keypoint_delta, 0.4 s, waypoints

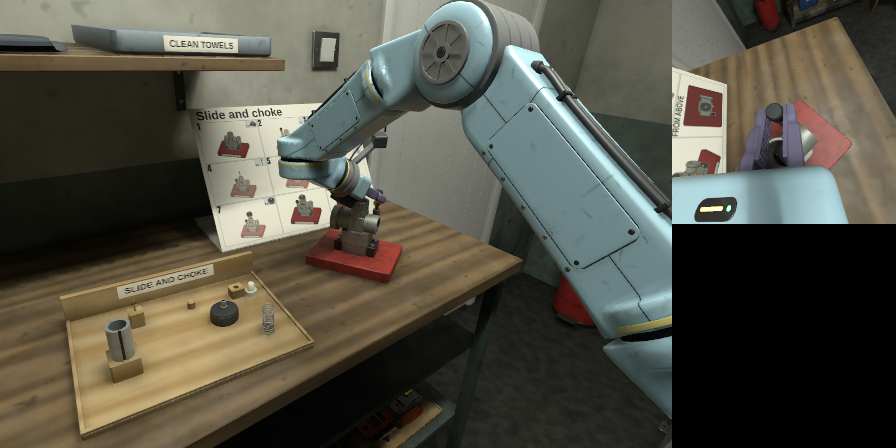R 98 281 749, 73 50 47, 54 1 -84, 15. Base. Camera 420, 2 42 91, 100 -6 0

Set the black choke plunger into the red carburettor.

R499503500507500488491500513 B500500500
